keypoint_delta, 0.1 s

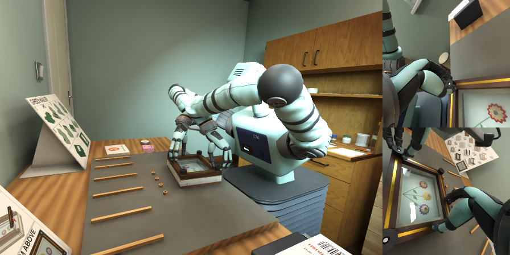R -35 238 671, -1 100 -1, -40 -1 -92, 60, tips 13 3 104, 20 75 105, 5 76 105. L 99 234 577, 0 100 0, -82 0 58, 14, tips 16 -25 104, 19 -51 105, 4 -52 105. Base. Camera 1131, 1 19 98, 100 -5 0

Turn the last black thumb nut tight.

R499507500501500499504502507t501503501i500500500m499496501 L500500501518501497483500501t498483494i499508497m500508497 B500500500
